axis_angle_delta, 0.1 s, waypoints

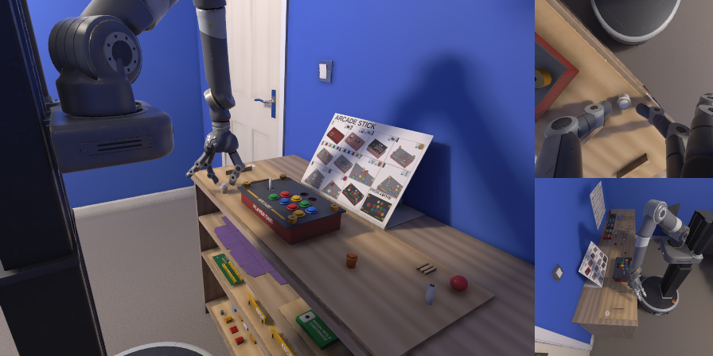R 418 284 65, 0 0 -100, -64 77 0, 41, tips 0 -33 176, 30 122 159, 0 31 178, -30 125 157. Base. Camera -5 -688 477, 49 79 -36, 85 -53 1

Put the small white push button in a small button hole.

position: 0.0 0.0 -2.0; rotation: 0.69 -0.12 -0.71 0.5; gripper: 3.1; thumb: 0.0 0.4 0.0; index: 0.0 0.3 -0.3; middle: 0.0 -0.5 0.0; ring: 0.0 0.0 0.0
base: 0.0 0.0 0.0
